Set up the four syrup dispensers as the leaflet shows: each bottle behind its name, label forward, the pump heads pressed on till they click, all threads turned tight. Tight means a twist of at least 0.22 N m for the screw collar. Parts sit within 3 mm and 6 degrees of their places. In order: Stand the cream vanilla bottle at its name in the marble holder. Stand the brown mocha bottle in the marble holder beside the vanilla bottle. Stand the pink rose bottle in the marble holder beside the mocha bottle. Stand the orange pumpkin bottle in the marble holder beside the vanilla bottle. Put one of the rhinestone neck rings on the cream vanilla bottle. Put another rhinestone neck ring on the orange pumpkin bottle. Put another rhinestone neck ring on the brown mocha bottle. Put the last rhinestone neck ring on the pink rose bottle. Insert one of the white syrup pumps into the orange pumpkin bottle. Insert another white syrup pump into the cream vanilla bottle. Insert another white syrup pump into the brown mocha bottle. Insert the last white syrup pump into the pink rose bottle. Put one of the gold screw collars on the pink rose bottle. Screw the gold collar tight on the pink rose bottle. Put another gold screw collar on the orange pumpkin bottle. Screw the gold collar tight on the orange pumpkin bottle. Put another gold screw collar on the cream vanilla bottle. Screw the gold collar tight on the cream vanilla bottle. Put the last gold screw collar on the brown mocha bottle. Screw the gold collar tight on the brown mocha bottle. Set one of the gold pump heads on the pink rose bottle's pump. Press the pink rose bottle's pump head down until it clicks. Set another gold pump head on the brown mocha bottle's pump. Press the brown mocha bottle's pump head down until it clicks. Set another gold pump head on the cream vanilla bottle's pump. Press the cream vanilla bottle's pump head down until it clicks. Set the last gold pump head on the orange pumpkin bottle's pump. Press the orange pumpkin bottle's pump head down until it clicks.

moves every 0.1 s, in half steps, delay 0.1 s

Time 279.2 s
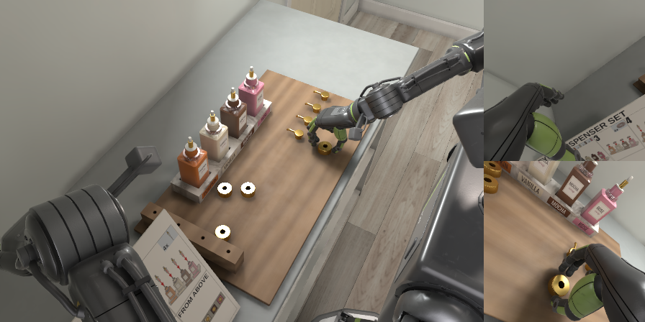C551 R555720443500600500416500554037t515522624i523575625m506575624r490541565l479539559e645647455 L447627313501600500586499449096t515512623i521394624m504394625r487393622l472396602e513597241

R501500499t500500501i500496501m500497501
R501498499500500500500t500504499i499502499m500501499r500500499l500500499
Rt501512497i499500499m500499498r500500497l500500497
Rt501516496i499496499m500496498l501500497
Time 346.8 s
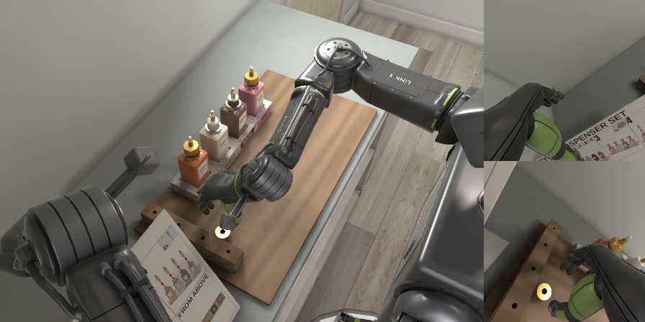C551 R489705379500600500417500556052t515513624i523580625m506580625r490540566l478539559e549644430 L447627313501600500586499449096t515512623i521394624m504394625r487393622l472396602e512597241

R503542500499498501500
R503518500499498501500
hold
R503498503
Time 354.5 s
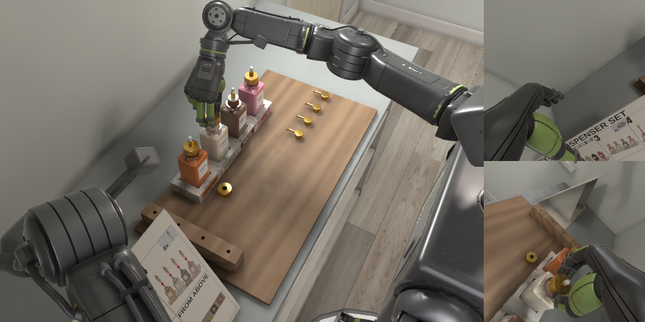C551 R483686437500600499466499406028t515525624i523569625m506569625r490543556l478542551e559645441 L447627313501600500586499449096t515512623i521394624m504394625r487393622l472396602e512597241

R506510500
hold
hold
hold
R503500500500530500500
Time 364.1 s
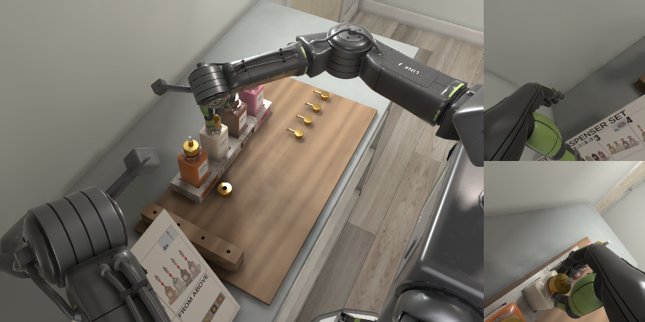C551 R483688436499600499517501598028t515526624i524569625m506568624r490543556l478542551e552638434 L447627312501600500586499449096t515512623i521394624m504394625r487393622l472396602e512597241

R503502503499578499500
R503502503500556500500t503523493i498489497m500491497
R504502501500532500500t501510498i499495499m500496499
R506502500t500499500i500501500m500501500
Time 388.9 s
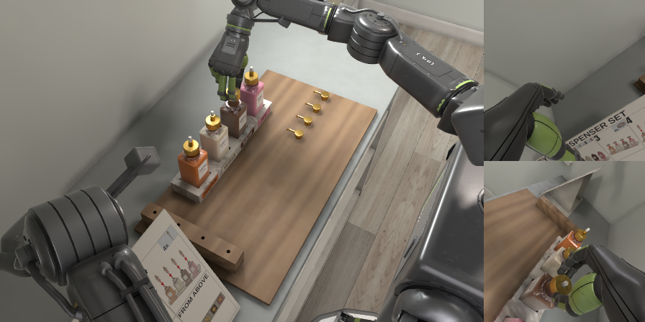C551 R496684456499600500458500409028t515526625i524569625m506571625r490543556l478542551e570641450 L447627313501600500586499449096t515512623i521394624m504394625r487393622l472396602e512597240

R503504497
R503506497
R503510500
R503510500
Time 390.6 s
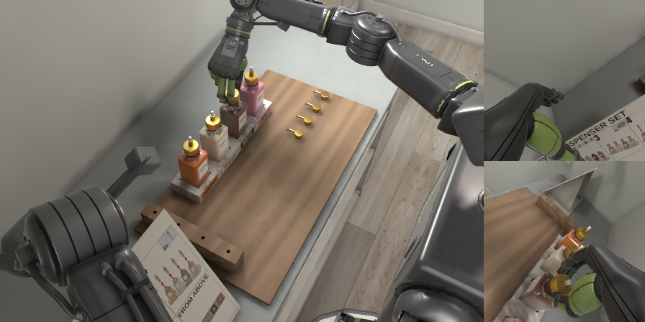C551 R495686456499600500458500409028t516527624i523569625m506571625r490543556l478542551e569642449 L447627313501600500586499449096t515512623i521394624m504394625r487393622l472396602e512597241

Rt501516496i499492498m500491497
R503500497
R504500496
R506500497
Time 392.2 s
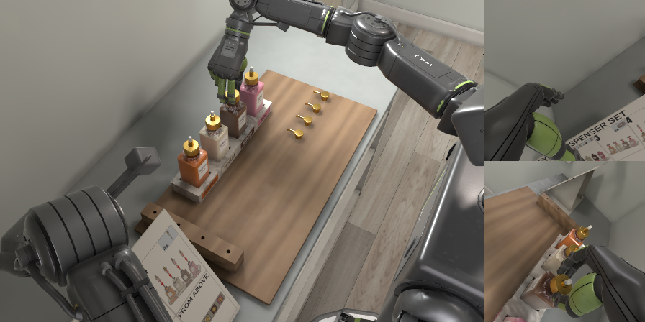C551 R495687457500600501458500409028t515526624i524569625m507571625r490543556l478542551e569642449 L447627313501600500586499449096t515512623i521394624m504394625r487393622l472396602e512597240

R504500498
R503504497t502512497
R503506497
hold
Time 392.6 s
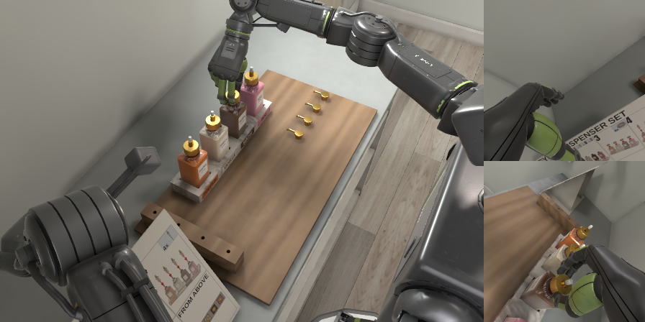C551 R495687456499600501458500409028t515526624i524568625m507571625r490543556l478542551e570643449 L447627313501600500586499449096t515512623i521394624m504394625r487393622l472396602e512597240

Rt501513497i499494499
Rt501515496m499492498
Rt501516496i499493498
R503500500500516500500t502517495i498492498m499491498
R503500497500546500500
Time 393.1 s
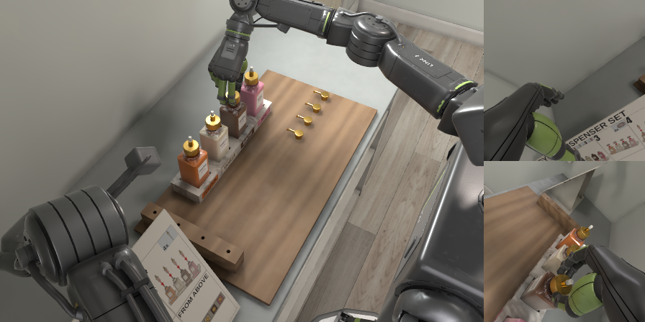C551 R495687456499600501457500410028t515526624i524568625m506570625r490543556l478542551e570643449 L447627313501600500586499449096t515512623i521394624m504394625r487393622l472396602e512597241

R504500498500572500500m500492498
R504500501499588501500e592494540
R503500500499592501500
R503500497499586501500
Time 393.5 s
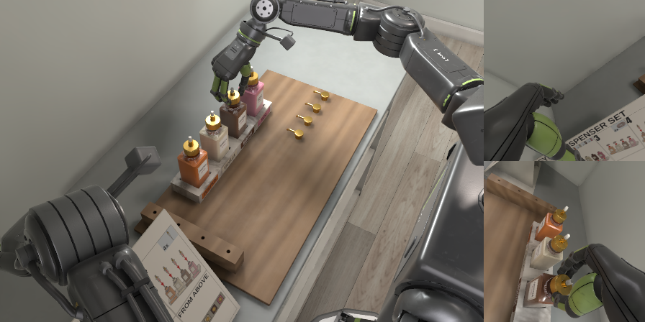C551 R495687456500600501415500447028t516526624i523568625m506570625r490543556l478542551e586643457 L447627313501600500586499449096t515512623i521394624m504394625r487393622l472396602e512597241

R501502499499580501500
R500502500500578500500e521470504
R503502500499576499500
R503502500499578499500
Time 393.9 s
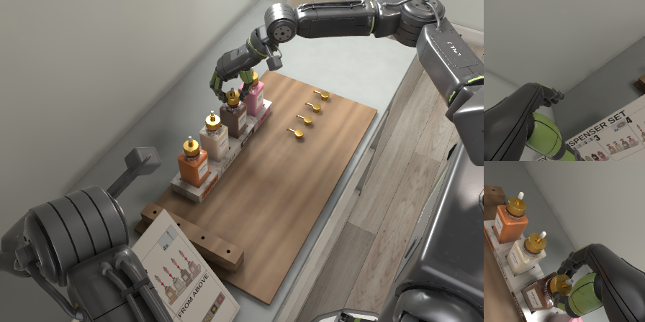C551 R495687456499600501400499504028t516526624i523568625m506570625r490543556l478542551e595638460 L447627313501600500586499449096t515512623i521394624m504394625r487393622l472396602e512597241

R501502501499582499500
R503502500499588499500
R503502500499594499500t500517495
R501502501500602497500
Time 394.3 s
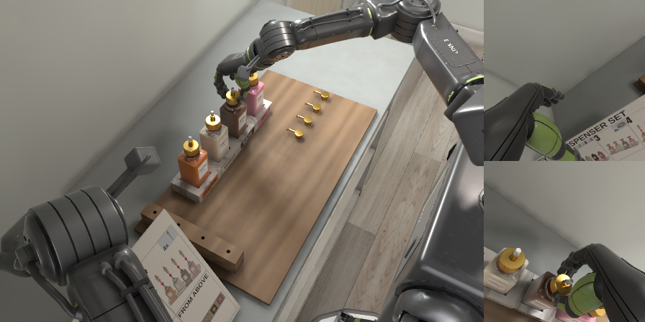C551 R495687455499600500422499563028t516526624i523568625m506570625r490543556l478542551e591634458 L447627313501600500586499449096t515512623i521394624m504394625r487393622l472396602e512597241

R501502501500606497500
R503502500500604497500e410494456
R503502500500604497500
R506502500498606496500
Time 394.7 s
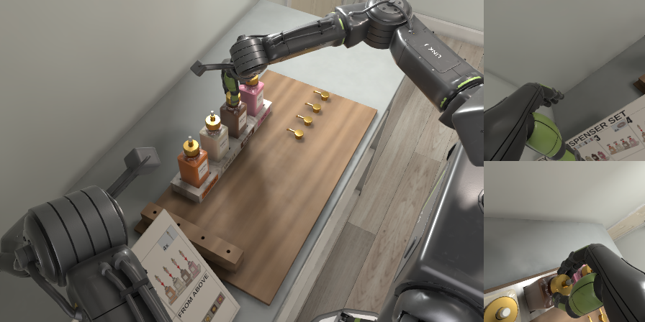C551 R494687456498600501489499599028t515526624i523568625m506570625r490543556l478542551e575633452 L447627313501600500586499449096t515512623i521394624m504394625r487393622l472396602e512597241

R506504497497606497500e415506436
R506504497497604497500e419490426
R506502497499594499500e424496426
R504502498499582499500t502516496i500494498m500493498
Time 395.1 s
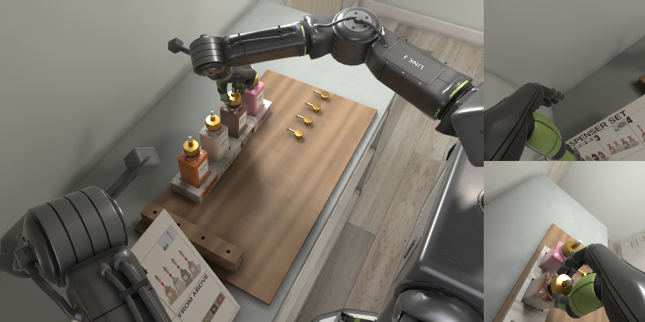C551 R494687456499600501562500578028t514526624i523568625m506570625r490543556l478542551e557632438 L447627312501600500586499449096t515512623i521394624m504394625r487393622l472396602e512597241

R504502498497554500500t501507498i500497499m500497499
R506502497497522500500t500499500i500501500m500501500
Rt500497500i499502500m500502500
Rt500496500i499505500m500504500
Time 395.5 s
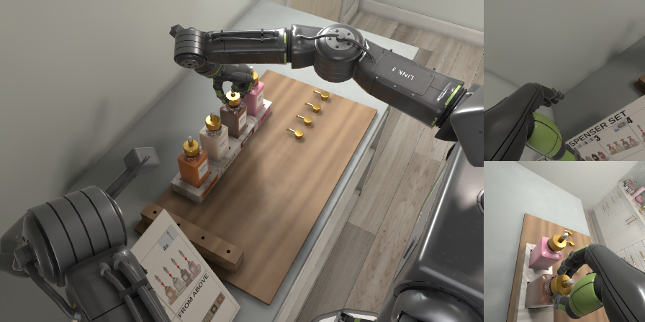C551 R494688456500600501584500555031t514524624i524569625m506571625r490543556l478542551e548635429 L447627313501600500586499449096t515512623i521394624m504394625r487393622l472396602e512597241

R504500496497502500500t500492500i500508500m500507500r500499502l500499501
Rt500492500m500504500r500498506l501498505
Rt501495500r500499504l500499504
Rt501499500r500497504l500499503
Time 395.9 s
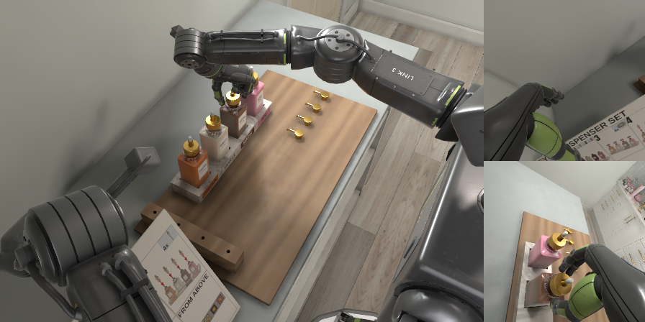C551 R494688456500600500584500554044t514518624i523576625m506577625r490542558l478540553e548635428 L447627313501600500586499449096t515512623i521394624m504394625r487393622l472396602e512597240

Rr500498504l500500502
hold
Rl501500502
Rr500500502
R504496501l500500502
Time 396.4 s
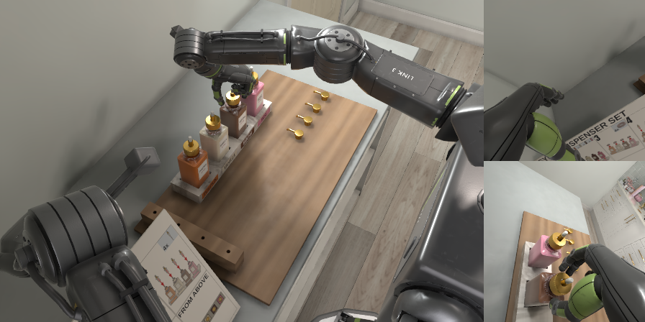C551 R494688456500600500584500554046t515516624i524577625m506577625r490540564l479540557e548635428 L447627313501600500586499449096t515512623i521394624m504394625r487393622l472396602e512597240

R504496501500480500500r500501501
R504498501500450500500
R506498503500424500500l501499501e552468555
R506498503500406500500
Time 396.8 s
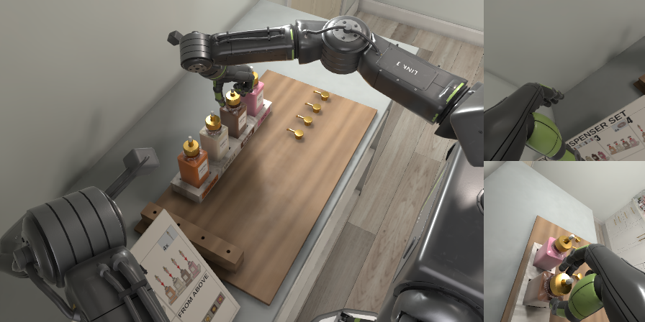C551 R494688456500600500568500574046t515516624i524577625m506577625r490540566l478540559e552633433 L447627312501600500586499449096t515512623i521394624m504394625r487393622l472396602e512597240

R506498500500398500500
R504500498500398500500e575480555
R503498500499398501500
R503498500497396500500
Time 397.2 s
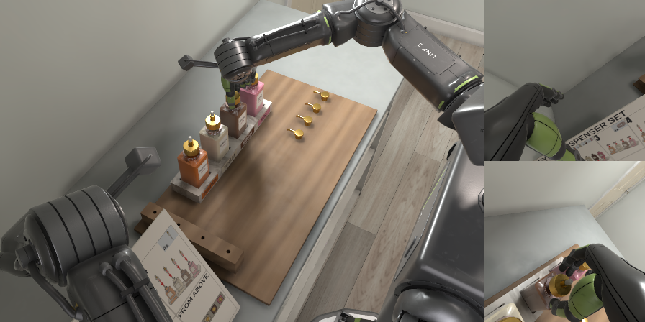C551 R494688456500600501497499600046t515516624i524577625m506577625r490540566l479539560e567627446 L447627313501600500586499449096t515512623i521394624m504394625r487393622l472396602e512597240

R504498498499396501500e583504543
R504498498499398501500
R504498501499404501500
R504498501499412501500e554508518
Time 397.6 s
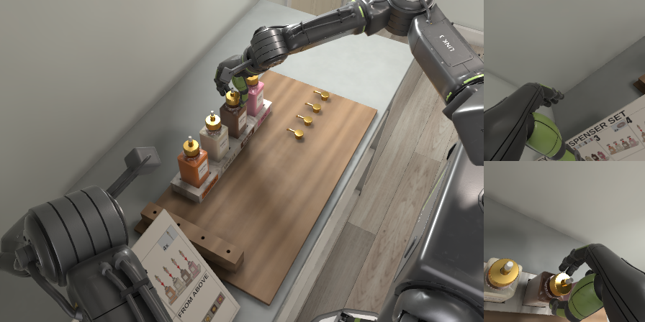C551 R495688456501600500427500568046t515516624i524577625m506577625r490540566l479539560e586628455 L447627313501600500586499449096t515512623i521394624m504394625r487393622l472396602e512597240

R503496500499418501500
R501496501499424501500
R501498501499428501500
R501498501499428501500
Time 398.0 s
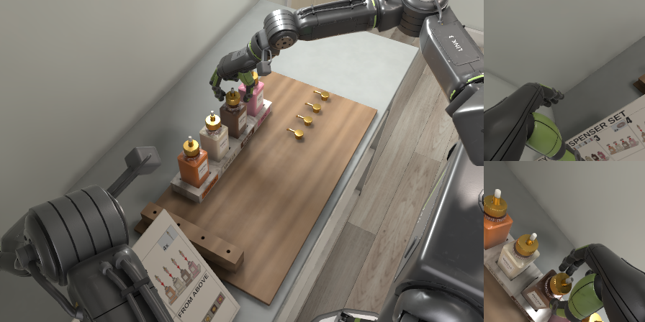C551 R495688456501600501401501514046t515516624i524577625m506577625r490540566l479539560e594631459 L447627313501600500586499449096t515512623i521394624m504394625r487393622l472396602e512597241

R503498503499426501500e484552502
R501498501499424501500e467566497
R503500503500418500500e446558485
R503500500500408500500
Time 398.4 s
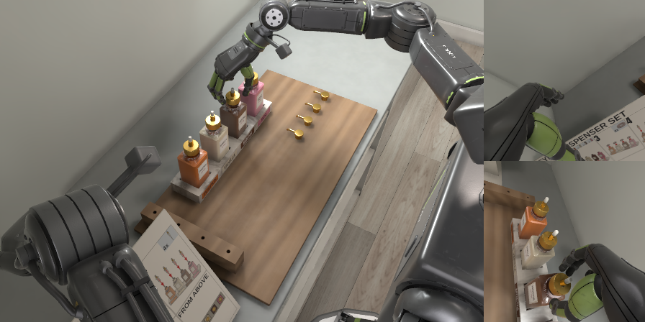C551 R495688456500600500409500458046t515516624i524577625m506577625r490540566l479539560e591641459 L447627313501600500586499449096t515512623i521394624m504394625r487393622l472396602e512597240

R501496499500408503500t500511500i500489500m500488500
R500498500501416501500
R503498500501440499500t500511500i500489500m500490500
R503496497501474499500t500503499i500501500m500500499
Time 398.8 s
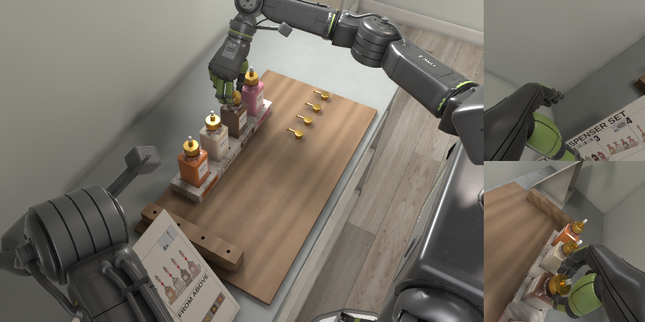C551 R495688457500600499453499412030t516524624i524569625m506568626r490540566l479539560e573645451 L447627313501600500586499449096t515512623i521394624m504394625r487393622l472396602e512597241

Rt500515496i499496498m500496497r500500497l500500498
Rt501525491i498490496m500490494
R504496501500516500500i498488497m500488495r500500497l501500497
R504496498500542500500t502526491i498485496m499485495r500500497
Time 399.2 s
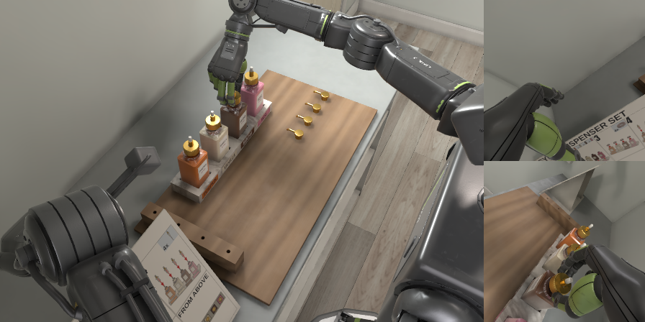C551 R495688456500600500457500410028t516527623i524570625m506569625r490540563l479539558e569645449 L447627313501600500586499449096t515512623i521394624m504394625r487393622l472396602e512597240

R504496498500566500500l501501497e579506542
R504498498500586500500r500500497
R504498498500592500500r500500497l500500498
R504498498501588501500l500500498e564480522
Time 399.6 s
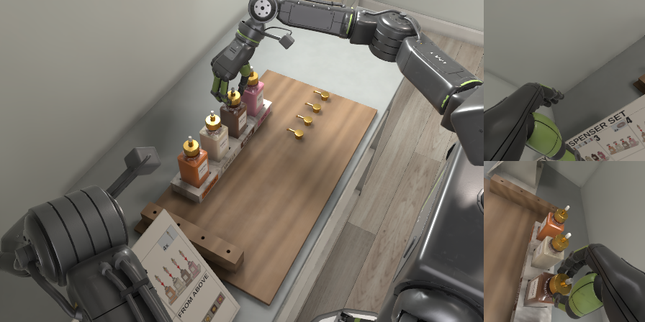C551 R495688456501600500417501445027t515526624i524569625m505568625r490540560l479540554e584646457 L447627313501600500586499449096t515512623i521394624m504394625r487393622l472396602e512597240

R501500499501584501500r500501497l500500498
R501500499500582500500
R501500499500580500500
R501500499500580500500r499501499l500501499
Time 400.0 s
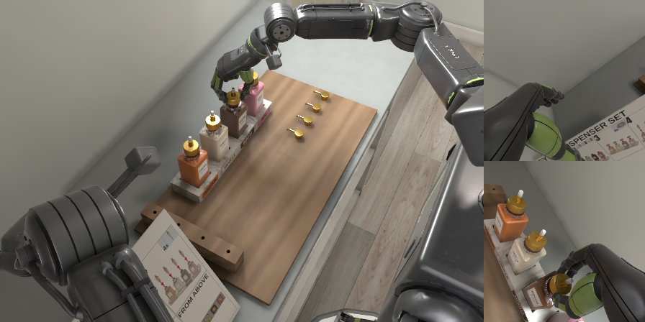C551 R495688456500600500400500505027t515526624i524569625m505568625r490541557l479540552e595641460 L447627313501600500586499449096t515512623i521394624m504394625r487393622l472396602e512597241

R501500499500586500500
R500502500500590500500
R500502500501596499500r500502499l500501499
R500500500500604497500
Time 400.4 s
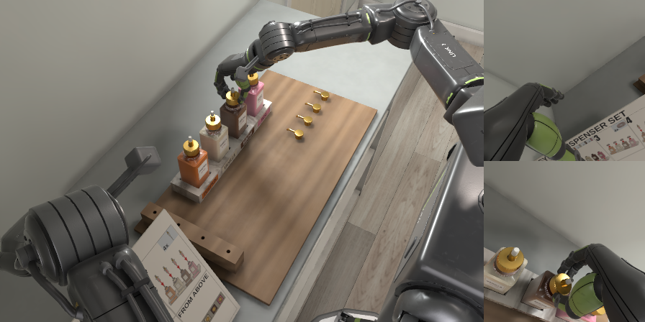C551 R495688456499600500424500565027t515526624i524568625m505568625r490542556l478541551e591638459 L447627313501600500586499449096t515512623i521394624m504394625r487393622l472396602e512597241

R501502501499608499500
R501502501500608500500e410498456
R503500500501608499500
R503502500500608497500e408496437
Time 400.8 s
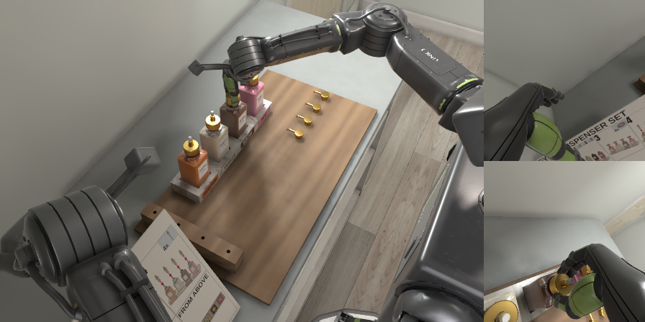C551 R494688456499600500494500600027t515526624i524568625m505568625r490543556l478542551e574638451 L447627313501600500586499449096t515512623i521394624m504394625r487393622l472396602e512597241

R503504500498606496500e413484429
R504502498499602499500e417478424
R503500500500590500500e430490426
R503500500500566500500
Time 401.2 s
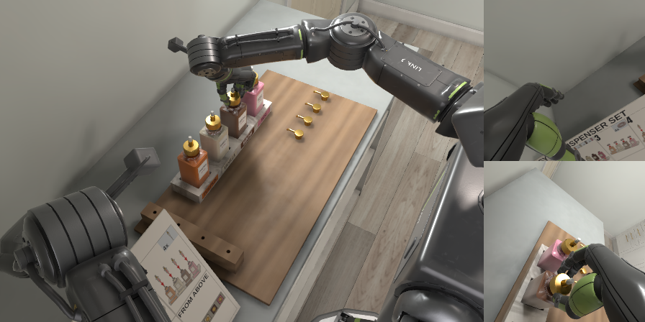C551 R494688456500600501567500575027t514526624i524568625m505568625r490543556l478542551e556635437 L447627312501600500586499449096t515512623i521394624m504394625r487393622l472396602e512597241

R503500500500540500500t502515496i499492498m500492497
R504500501499518501500t500501500i500499500m500499500
Rt500498500i500502500m500502500
R503500500500502500500t500497500i500504500m500504500
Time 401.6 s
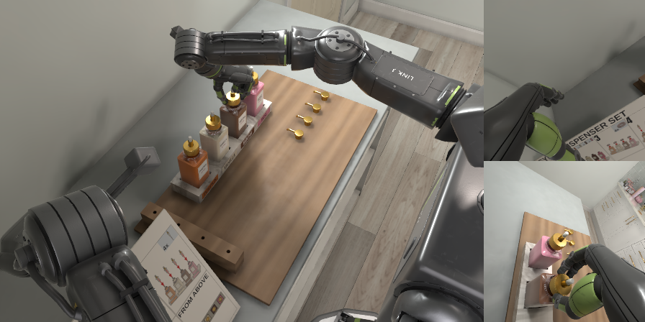C551 R495688456500600500584500554030t514524624i524569625m505569625r490543556l478542551e548636429 L447627313501600500586499449096t515512623i521394624m504394625r487393622l472396602e512597241

Rt501493500i500508500m500508500r500499502l500499501
Rt501492500i500508500m501507500r500498504l500499503
Rt501495500i500504500r500497505l501498506
R506498500r500499506
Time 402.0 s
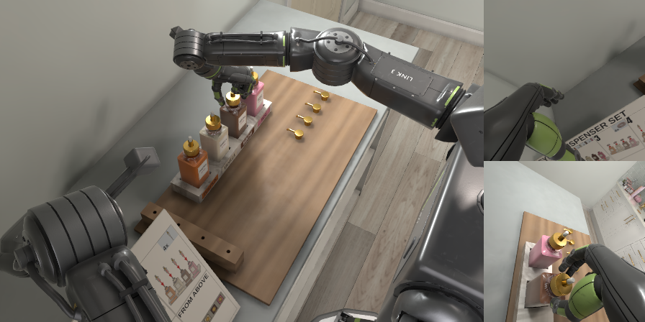C551 R494689456500600500584499554045t515517624i524577625m506577625r490542559l478540553e548637428 L447627313501600500586499449096t515512623i521394624m504394625r487393622l472396602e512597241

Rl500500502
Rr500501503l500500502
Rr500500502
R503496500r500500502l501499503
R503496500500488500500l501500502
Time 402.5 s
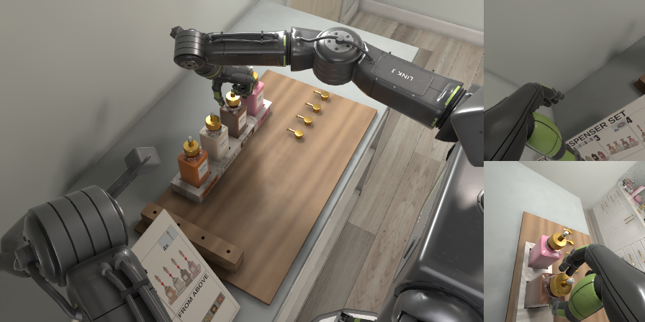C551 R494689456500600500584500554046t515516624i524577625m506577625r490541564l478539558e548637428 L447627313501600500586499449096t515512623i521394624m504394625r487393622l472396602e512597241

R504496501500460500500r500499501e529478533
R504498501499430501500
R507498501499410501500
R506498500500400500500e568470559
